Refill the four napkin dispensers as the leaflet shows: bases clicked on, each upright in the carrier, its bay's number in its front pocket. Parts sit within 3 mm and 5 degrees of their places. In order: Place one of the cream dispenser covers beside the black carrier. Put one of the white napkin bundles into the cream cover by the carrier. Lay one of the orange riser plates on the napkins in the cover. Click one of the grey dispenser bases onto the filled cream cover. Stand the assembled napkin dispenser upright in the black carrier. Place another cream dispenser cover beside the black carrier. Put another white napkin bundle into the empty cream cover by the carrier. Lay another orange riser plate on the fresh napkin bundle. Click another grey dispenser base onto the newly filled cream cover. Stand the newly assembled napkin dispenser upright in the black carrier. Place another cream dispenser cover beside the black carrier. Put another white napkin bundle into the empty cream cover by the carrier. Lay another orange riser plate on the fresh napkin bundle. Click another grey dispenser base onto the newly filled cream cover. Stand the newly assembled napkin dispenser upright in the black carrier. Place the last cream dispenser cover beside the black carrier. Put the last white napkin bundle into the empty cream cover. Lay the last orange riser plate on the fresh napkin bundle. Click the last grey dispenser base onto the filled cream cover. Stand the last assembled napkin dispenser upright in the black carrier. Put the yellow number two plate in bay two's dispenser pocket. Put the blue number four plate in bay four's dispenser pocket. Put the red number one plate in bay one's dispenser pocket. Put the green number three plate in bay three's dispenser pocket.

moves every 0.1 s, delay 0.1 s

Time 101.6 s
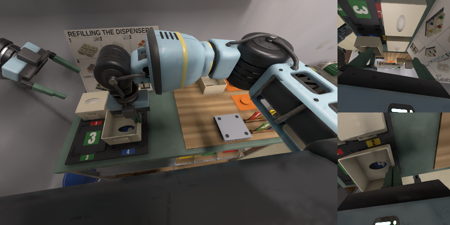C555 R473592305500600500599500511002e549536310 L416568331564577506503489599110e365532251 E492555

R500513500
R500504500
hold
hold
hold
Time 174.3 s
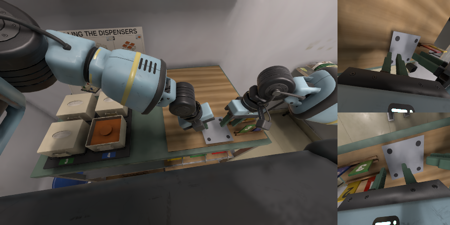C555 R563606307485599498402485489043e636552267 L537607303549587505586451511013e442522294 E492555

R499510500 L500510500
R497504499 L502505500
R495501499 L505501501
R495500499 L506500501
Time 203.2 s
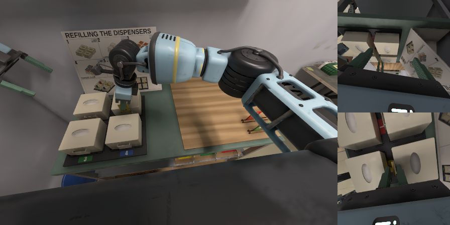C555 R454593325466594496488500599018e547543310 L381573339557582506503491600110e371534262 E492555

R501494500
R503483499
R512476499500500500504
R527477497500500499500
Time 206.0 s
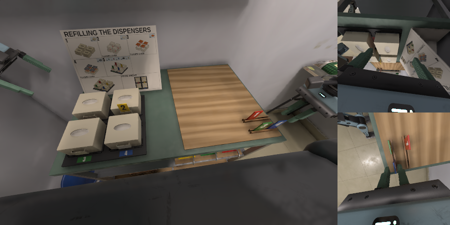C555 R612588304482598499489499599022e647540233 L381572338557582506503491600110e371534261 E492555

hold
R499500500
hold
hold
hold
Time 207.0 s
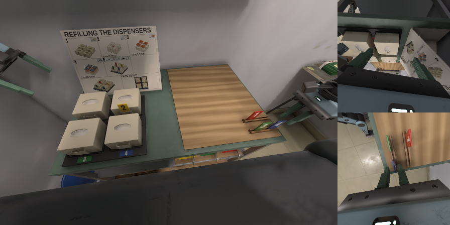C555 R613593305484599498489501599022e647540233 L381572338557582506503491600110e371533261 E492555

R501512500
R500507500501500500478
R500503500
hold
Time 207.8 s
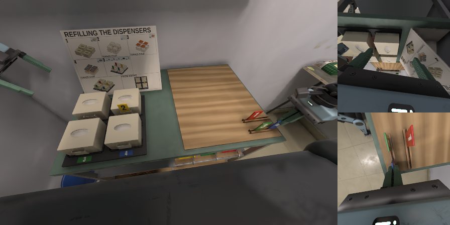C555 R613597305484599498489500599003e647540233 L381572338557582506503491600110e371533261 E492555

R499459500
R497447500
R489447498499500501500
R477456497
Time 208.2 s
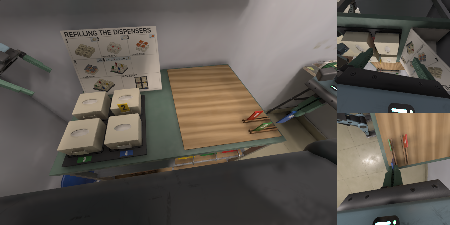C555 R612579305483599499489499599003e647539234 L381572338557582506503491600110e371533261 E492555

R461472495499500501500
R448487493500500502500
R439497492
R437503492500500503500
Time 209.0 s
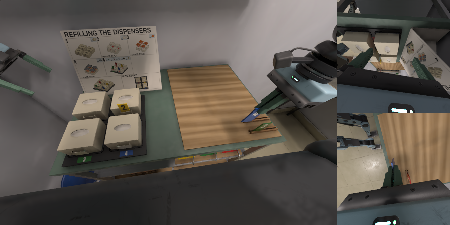C555 R566570299479598499489499599003e641536257 L381572338557582506503491600110e371533261 E492555

R436505492500500503500
R435505492500500504500e463492550
R435505491
R436505491500500503500
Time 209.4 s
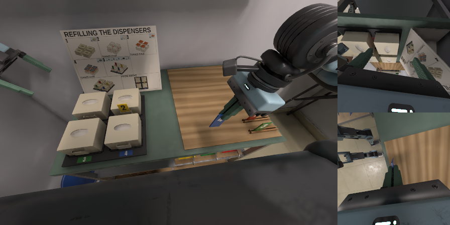C555 R538572296475597498489499599003e628534279 L381572338557582506503491600110e371533261 E492555

R435505491500500503500
R435505491500500503500e441495539
R435504492500500503500e438492532
R436504492501500503500
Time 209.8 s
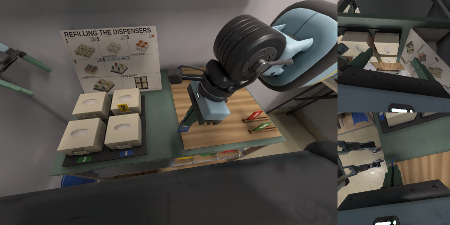C555 R511575293472596498489499599003e605532299 L381572339557582506503491600110e371534261 E492555

R435505491500500503500
R435505491500500503500
R435505492500500503500
R438505492500500503500e441499504
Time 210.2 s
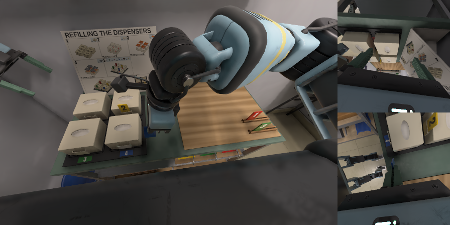C555 R483577290469595498489498599003e578531309 L381573339557582506503491600110e371534261 E492555

R445507493501500503500
R457510495501500503500
R473515498
R487517500
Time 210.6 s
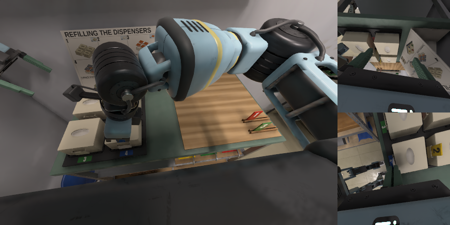C555 R462580287466594498488498599003e556531310 L381572339557582506503491600110e371534261 E492555

R496512501
hold
hold
hold
hold
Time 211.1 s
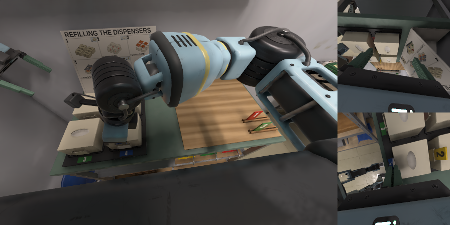C555 R460584287466594499489497599003e553534310 L381572339557582506503491600110e371534261 E492555

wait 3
R501502501
R501503501
R501505501
R501505501501500499500
R502504501
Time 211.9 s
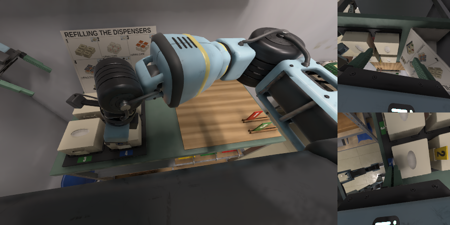C555 R461585287466594498489498599003e553535310 L381572339557582506503491600110e371534261 E492555

R502502500500500498500
R500502500500500496500
R498503500501500494500
R496503499501500494500
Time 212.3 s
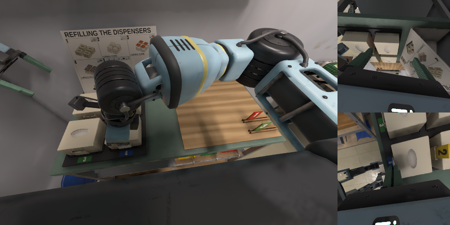C555 R461587288469595499488497599003e552535310 L381572339557582506503491600110e371534261 E492555

R496503499500500494500
R497504500500500495500
R498504500500500495500
R497504499500500496500
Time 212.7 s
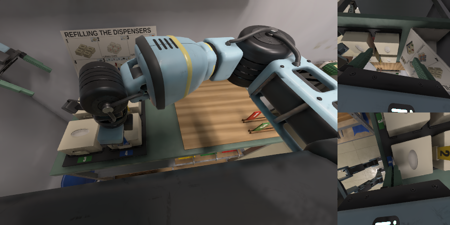C555 R460588287478597499488498599003e546533309 L381572339557582506503491600110e371534261 E492555

R497505499500500496500
R498505499
R500505500
R500506500
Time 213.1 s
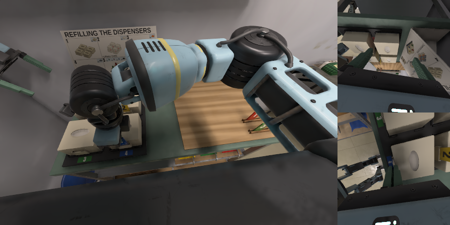C555 R459590287483599499488499599003e542533308 L381572339557582506503491600110e371534261 E492555

R500505500
R500503500
R500501500
hold
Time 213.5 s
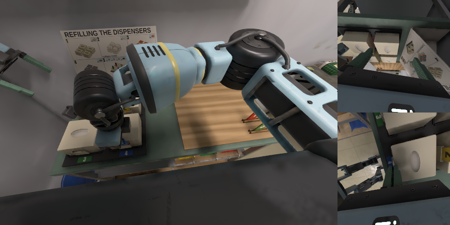C555 R459592287483599499488499599003e542534308 L381572339557582506503491600110e371534261 E492555

hold
R500500500499500499515
hold
R500500500500500500500
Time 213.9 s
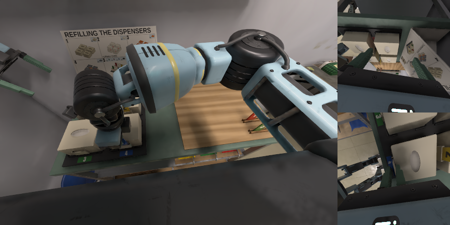C555 R459592287484599498488500599018e542535308 L381572339557582506503491600110e371534261 E492555

hold
R501497500
R502487500
R506479502500500501504
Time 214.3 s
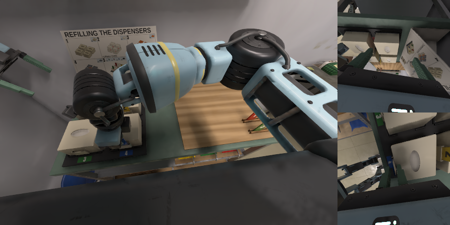C555 R459591287483599498488500599018e542534308 L381572339557582506503491600110e371534261 E492555

R517477505500500503500
R531481508499500505500
R545490511498501508500
R555499513498501510500e575509504
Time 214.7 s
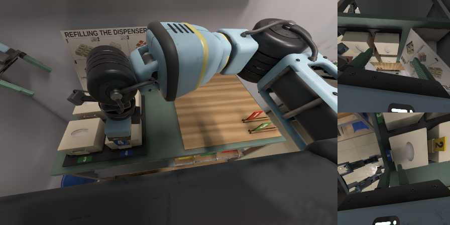C555 R469582289477597498488499599022e552531310 L381572339557582506503491600110e371534261 E492555

R559503514498500510500e582513497
R560503514498499510500e583515487
R559503513498500509500
R559502514499500510500
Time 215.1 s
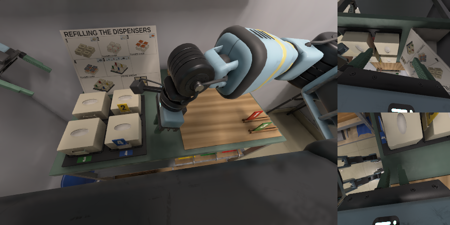C555 R494583295463593496489500599022e586536308 L381572338557582506503491600110e371534261 E492555

R560503514498500510500
R559502514498500509500
R559503514498500509500
R559503515498500510500
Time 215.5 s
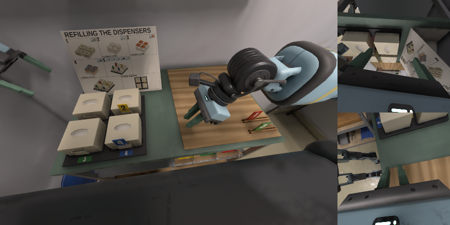C555 R519584300450586495489500599022e619544290 L381572339557582506503491600110e371534261 E492555

R560502515499500510500
R559502514499500510500
R560502515498500510500
R559502515498500510500
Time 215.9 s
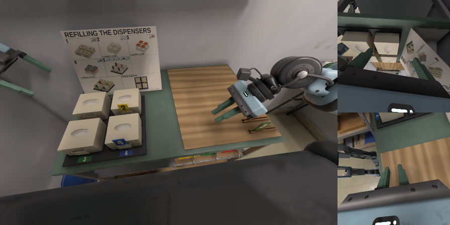C555 R546585306437577493489500599022e638545264 L381572339557582506503491600110e371534261 E492555

R560502514499500510500
R560501514499500510500
R560501514499500509500
R557502514499499509500
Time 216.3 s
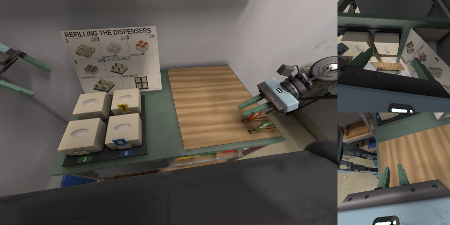C555 R572585311426567492490500599022e645542247 L381572339557582506503491600110e371534261 E492555

R551502513499499509500
R541504510498500507500
R525508506499500504500
R511511503
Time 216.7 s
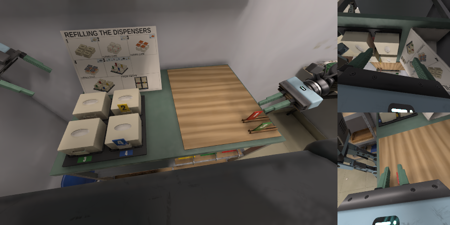C555 R592587315418557491490500599022e645542245 L381572339557582506503491600110e371534261 E492555

R503507501
hold
hold
hold
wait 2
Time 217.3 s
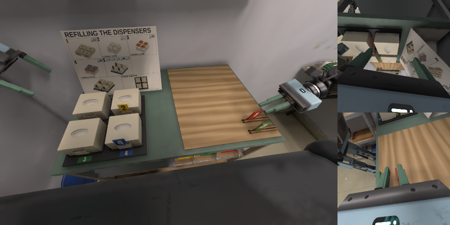C555 R594589316418557491489500599022e645543246 L381572339557582506503491600110e371534261 E492555

hold
R500509502500500501500
R500518503
R500521502
R500518501500499500500
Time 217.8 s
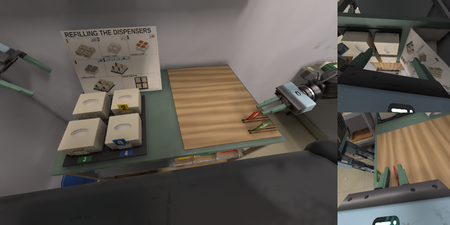C555 R594594317418556491489500599022e645544247 L381572339557582506503491600110e371534261 E492555

R500512500
R500507500500500500478
R500503500
hold
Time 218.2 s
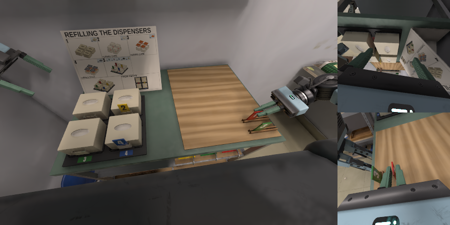C555 R594598317418556490488500599005e644545249 L381572339557582506503491600110e371534261 E492555

hold
R499499500
R498489500
R494479500
R481473500
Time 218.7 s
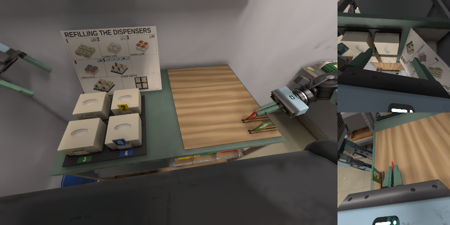C555 R594597317418556490488500599003e644545248 L381572339557582506503491600110e371534261 E492555

R465474500500500501500
R450481500500500502500
R440488500500500503500
R435490500
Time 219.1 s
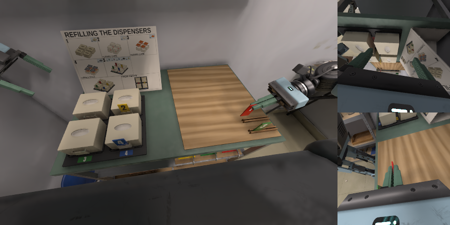C555 R580587317417555490488500599003e644544249 L381572339557582506503491600110e371534261 E492555

R435491500500500502500
R434490500500500503500e488508529
R435491500
R435490500501500502500
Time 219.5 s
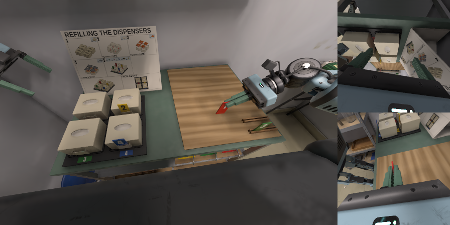C555 R552583318416553490488500599003e640548259 L381572339557582506503491600110e371534261 E492555

R434491500501500502500
R435491500500501502500
R434491500500501502500e468505541
R435491500500500502500e464501541
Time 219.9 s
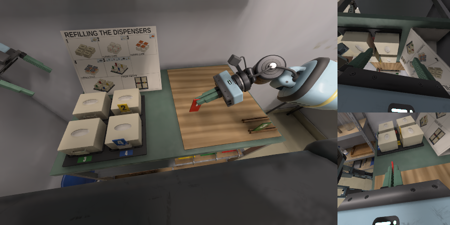C555 R524579318414550490488499599003e631552275 L381572339557582506503491600110e371534261 E492555

R435491501500500502500e459499541
R435491501500501502500e456497538
R434491501500501502500e451495536
R435491500500500502500e449494532
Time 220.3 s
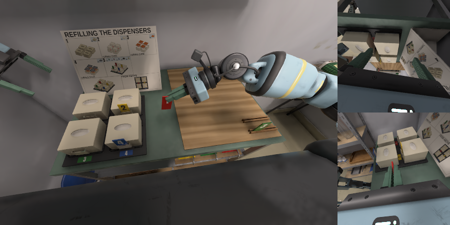C555 R496575319413548490488499599003e614552293 L381572339557582506503491600110e371534261 E492555

R435492501501500502500e445491529
R435491501501501502500
R435491501500501502500
R434491501500501502500
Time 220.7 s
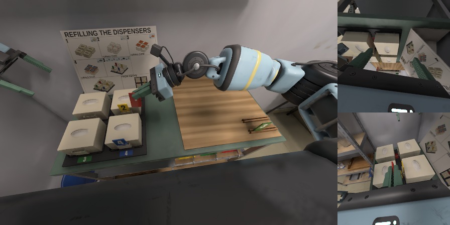C555 R468571319411545490488498599003e591549306 L381572338557582506503491600110e371534261 E492555

R434492502500501502500
R434491501501501502500
R436493501501501502500
R442501501
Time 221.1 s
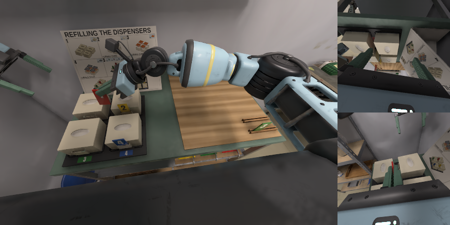C555 R440567320410542490488498599003e565547311 L381572339557582506503491600110e371534261 E492555

R450514502500500501500
R466531502
R481543502500501501500
R493541502
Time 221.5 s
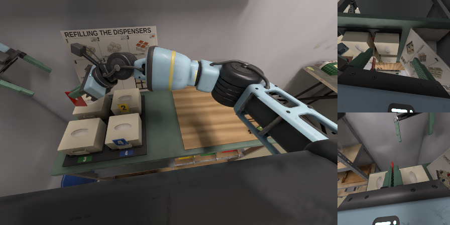C555 R419572320409541489488498599003e544552308 L381572339557582506503491600110e371534261 E492555

R499530502
R500515501
hold
hold
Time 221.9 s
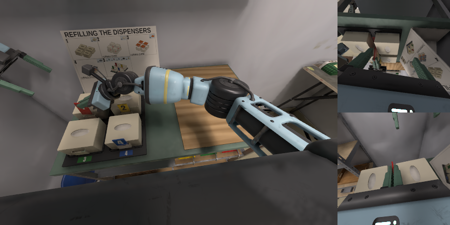C555 R417585320409540490489498599003e541561305 L381572338557582506503491600110e371534261 E492555

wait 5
R500501500501500500500
R500502500
R500504500
R501505500
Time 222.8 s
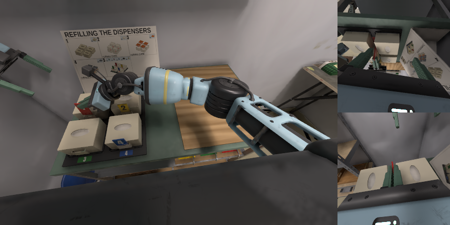C555 R417585320409541491488497599003e541561305 L381572339557582506503491600110e371534261 E492555

R501504500500500499500
R502502500500500498500
R500502500500500495500e496488501
R497504500501500493500e491484501
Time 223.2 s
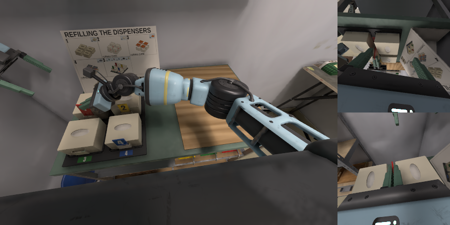C555 R417587320410542491488497599003e541561305 L381572339557582506503491600110e371534261 E492555

R495505499501500492500
R496506500500500493500
R497504500499500494500
R498506500499500495500
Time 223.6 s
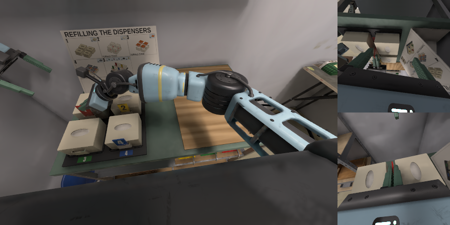C555 R416588320414551491488498599003e537555305 L381572338557582506503491600110e371533261 E492555

R497505499500500496500
R498505500
R499506500500500499500
R500506500
